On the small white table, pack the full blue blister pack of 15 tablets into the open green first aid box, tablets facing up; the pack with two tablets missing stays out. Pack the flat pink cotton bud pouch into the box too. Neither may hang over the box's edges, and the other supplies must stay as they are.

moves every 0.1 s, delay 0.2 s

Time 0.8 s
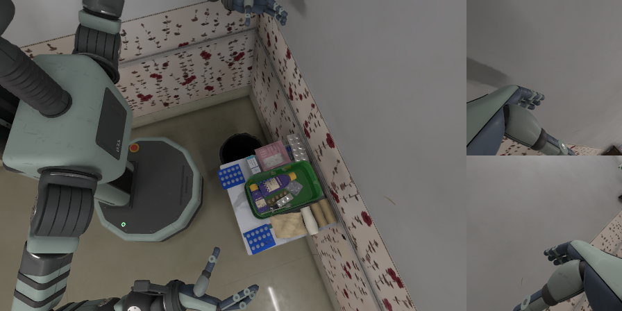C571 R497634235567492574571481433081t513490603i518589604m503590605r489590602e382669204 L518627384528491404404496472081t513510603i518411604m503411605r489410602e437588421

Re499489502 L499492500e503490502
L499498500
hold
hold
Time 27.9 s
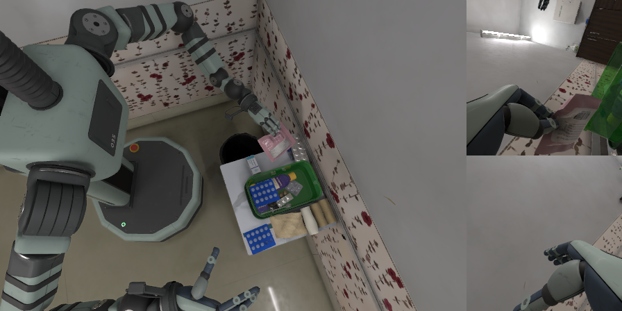C571 R497630235567492574571481433081t513490603i518589604m503590605r489590602e381664204 L530704338567557452478576561000t514470605i517457606m503461604r489461603e454662420

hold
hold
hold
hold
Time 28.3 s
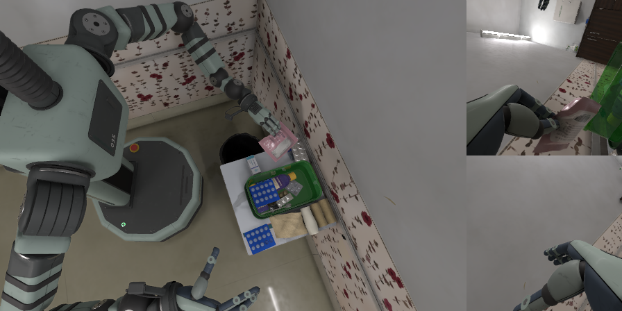C571 R497630235567492574571481433081t513490603i518589604m503590605r489590602e381664204 L530704338567557452478576561000t514470605i517457606m503461604r489461603e454662420

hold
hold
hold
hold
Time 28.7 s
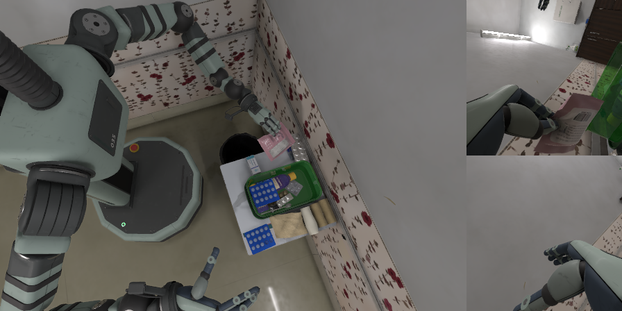C571 R497630235567492574571481433081t513490603i518589604m503590605r489590602e381664204 L530704338567557452478576561000t513470605i517457606m503461604r489461603e454662420

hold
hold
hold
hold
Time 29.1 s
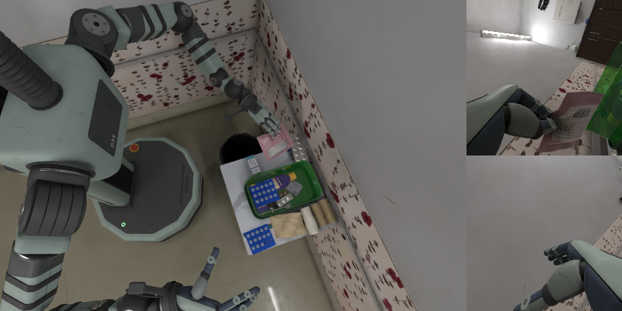C571 R497630235567492574571481433081t513490603i518589604m503590605r489590602e381664204 L530704338567557452478576561000t513470605i517457606m503461604r489461603e454662420

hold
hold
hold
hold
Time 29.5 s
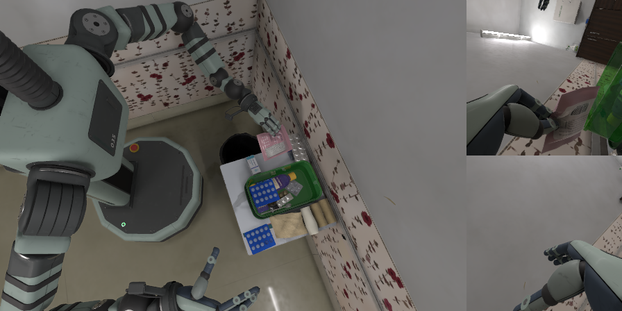C571 R497630235567492574571481433081t513490603i518589604m503590605r489590602e381664204 L530704338567557452478576561000t514470605i517457606m503461604r489461603e454662420

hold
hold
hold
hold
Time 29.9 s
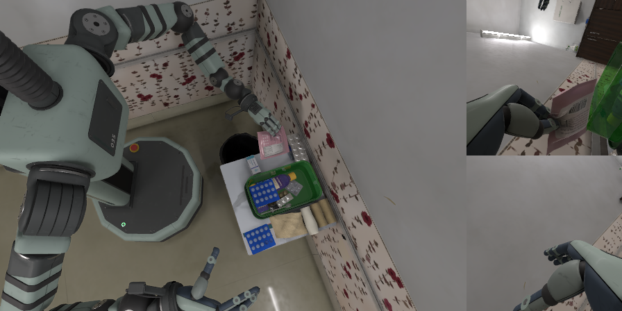C571 R497630235567492574571481433081t513490603i518589604m503590605r489590602e381664204 L530704338567557452478576561000t514470605i517457606m503462604r489461603e454662420

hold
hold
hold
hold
